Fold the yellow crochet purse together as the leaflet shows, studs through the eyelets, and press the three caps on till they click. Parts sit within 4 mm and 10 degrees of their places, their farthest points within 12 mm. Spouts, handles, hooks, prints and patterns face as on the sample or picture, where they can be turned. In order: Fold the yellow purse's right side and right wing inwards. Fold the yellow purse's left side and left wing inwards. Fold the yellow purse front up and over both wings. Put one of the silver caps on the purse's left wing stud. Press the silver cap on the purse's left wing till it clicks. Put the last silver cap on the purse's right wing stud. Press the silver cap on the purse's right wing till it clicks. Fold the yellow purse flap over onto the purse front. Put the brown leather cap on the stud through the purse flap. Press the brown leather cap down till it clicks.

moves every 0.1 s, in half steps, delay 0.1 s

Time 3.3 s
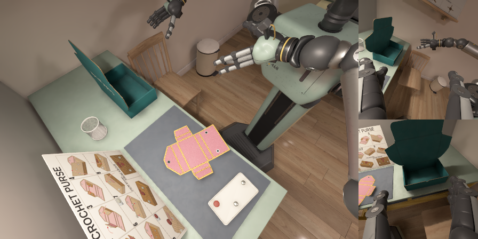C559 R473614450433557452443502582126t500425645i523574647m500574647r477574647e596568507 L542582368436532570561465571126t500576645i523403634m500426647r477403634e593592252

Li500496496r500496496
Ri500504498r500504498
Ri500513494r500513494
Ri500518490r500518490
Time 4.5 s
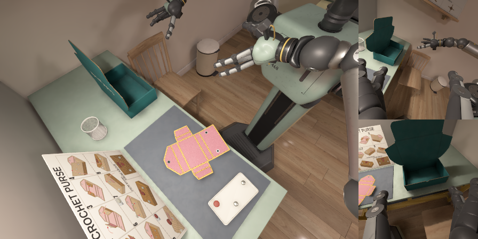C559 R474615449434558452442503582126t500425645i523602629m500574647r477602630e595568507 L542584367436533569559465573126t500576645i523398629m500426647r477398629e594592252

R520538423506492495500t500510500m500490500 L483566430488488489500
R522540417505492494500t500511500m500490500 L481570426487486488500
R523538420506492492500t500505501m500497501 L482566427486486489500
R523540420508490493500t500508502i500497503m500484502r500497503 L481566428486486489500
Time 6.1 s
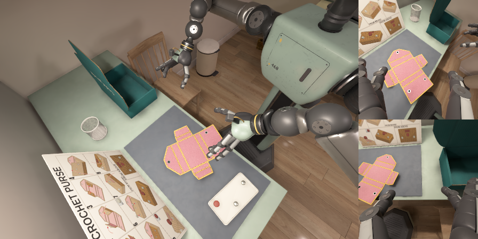C559 R488645391456574449426503568100t500440645i523601631m500558647r477601631e536610496 L526633315433569528523482596126t500576645i523398629m500426647r477398629e617605240

R524542418508490493500e428534416 L480566433487486488500e504492498
R523544420508492493500e437514423 L480564433487486490500
R523546422505492494500e448504429 L482566437486486489500
R522544424505492494500e454498431 L481566438486486489500
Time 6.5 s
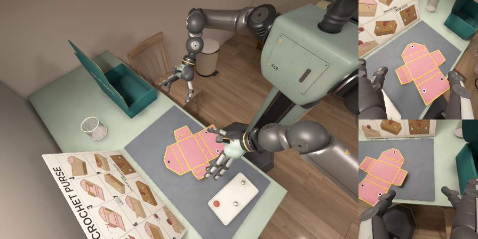C559 R493655374464579450422503562100t500441645i523601631m500558647r477601631e520620479 L522648301437576516512490599126t500576645i523398629m500426647r477398629e618606240

R521548426506490492500e458496429 L480570440486486489500
R519552427506490492500e463490432 L481570441487486490500
R518556429505492494500e467486433 L483572445486486489500
R517556438505492494500e475500439 L484570451486486489500
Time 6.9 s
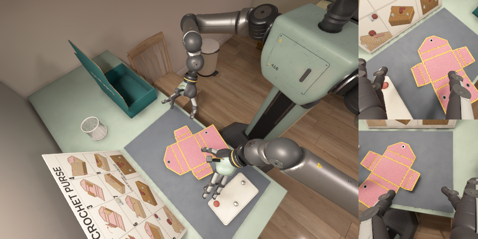C559 R497665357472583452418505557100t500441645i523601631m500558647r477601631e511618464 L517663287443582501502499600126t500576645i523398629m500426647r477398629e615610241

R517556448505492494500 L487568460486486489500e468510513
R513552462504492495500 L493558472487486490500e469498512
R508540479504494495500 L496540485490490493500e470498513
R505524494502496497500 L501524496494494495500e477500510
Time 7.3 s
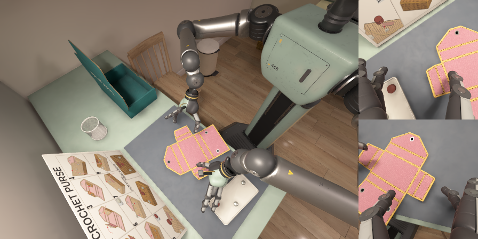C559 R500678345478586453415506552100t500441645i523601631m500558647r477601631e507621452 L514678278451586488492510599126t500576645i523398629m500426647r477398629e609612244

R504512501 L503510502e488504506
L502502501
hold
hold
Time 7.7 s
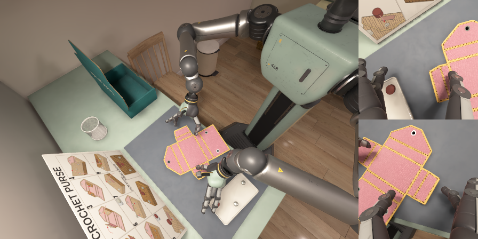C559 R500681345480587454414507550100t500441645i523601631m500558647r477601631e507622451 L514682277453587484490513599126t500576645i523398629m500426647r477398629e607612245

R500498500
hold
hold
hold
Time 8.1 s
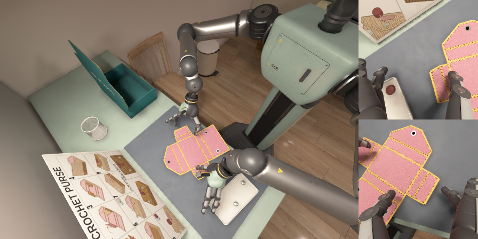C559 R500681344480587454414507550100t500441645i523601631m500558647r477601631e507623451 L514682277453587484490513599126t500576645i523398629m500426647r477398629e607612245

R504496501 L504496501
hold
R503498502 L503496502
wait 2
R503506502 L503510502
R503512502502498501500 L504520505499498502500
